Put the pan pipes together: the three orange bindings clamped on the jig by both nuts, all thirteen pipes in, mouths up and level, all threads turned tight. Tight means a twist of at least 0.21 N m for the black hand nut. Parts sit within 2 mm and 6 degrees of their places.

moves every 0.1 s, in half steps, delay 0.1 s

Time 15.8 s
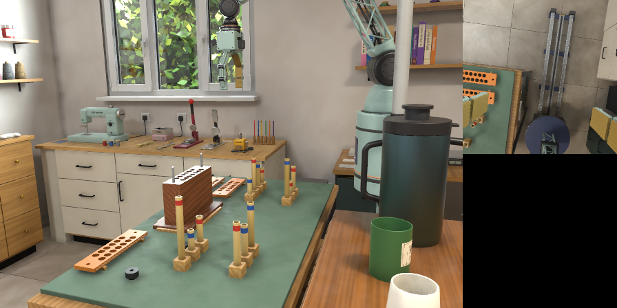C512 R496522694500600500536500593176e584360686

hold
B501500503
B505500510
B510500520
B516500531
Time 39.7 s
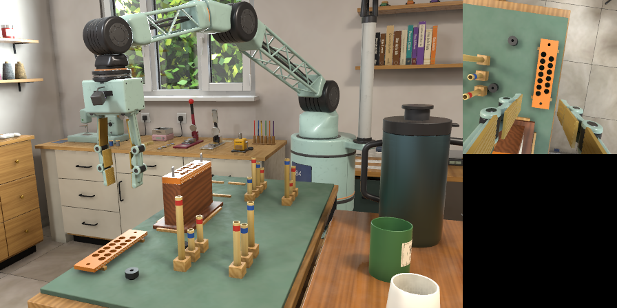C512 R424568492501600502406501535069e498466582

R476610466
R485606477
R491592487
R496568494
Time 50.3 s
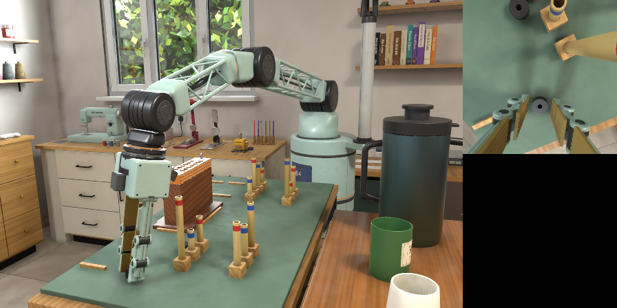C512 R438605451485598490557500417043e510500560

hold
hold
hold
hold
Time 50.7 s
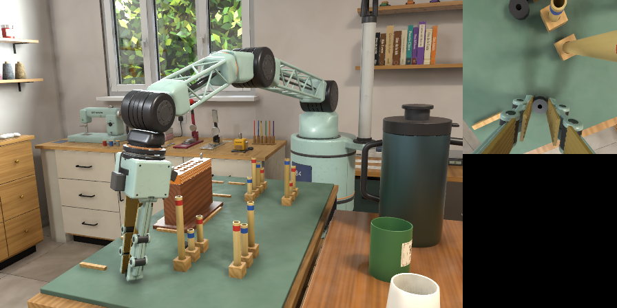C512 R438605451485598490557500417028e510501560

R500496500
R500482500
R502464505
R505444522
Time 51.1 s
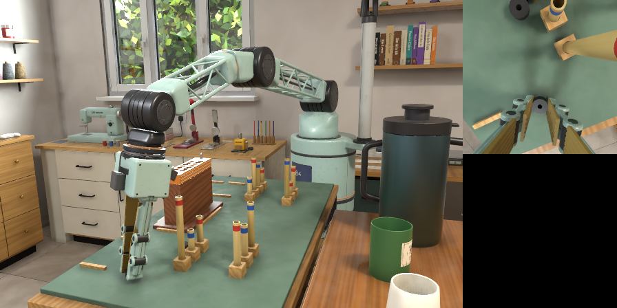C512 R438604451485598490557500417027e510500560

R507430539500498500500
R512426557
R516434568
R518442578
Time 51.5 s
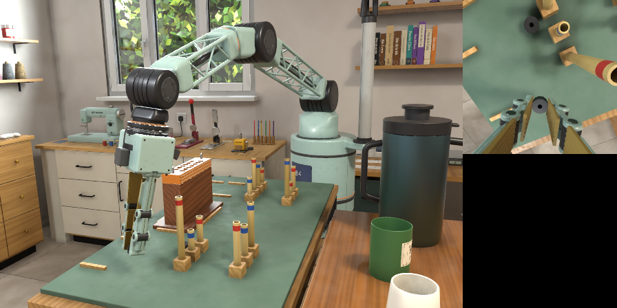C512 R439591458484598488557500418027e512479566

R516440586504498497500
R517440593
R517440593504498497500
R519442594
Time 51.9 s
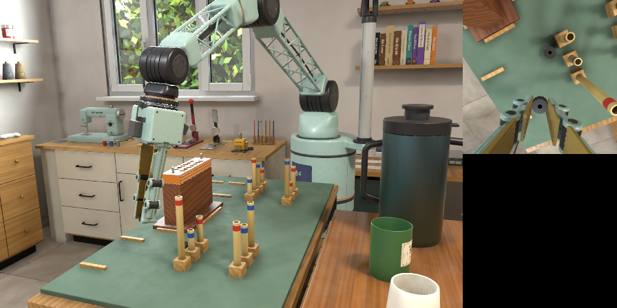C512 R443579476483598487558499419027e516452578

R520440592506498496500
R517440593
R517440593506498496500
R517442593
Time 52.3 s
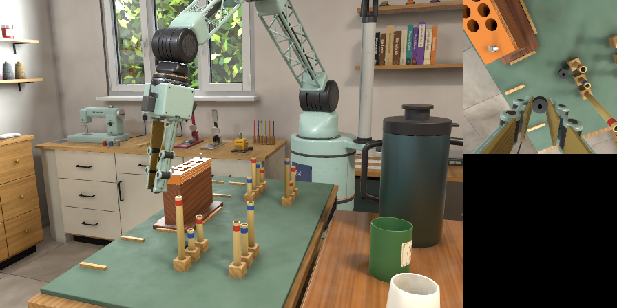C512 R447567495483598487560499420027e521431593

R518442591
R515450588
R514466580504498495500
R511486563
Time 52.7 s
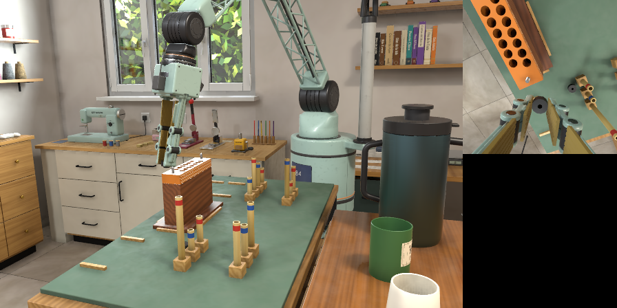C512 R451556514483598487560499420027e526415607

R505506536
R500516513
R499514502504500500500
hold
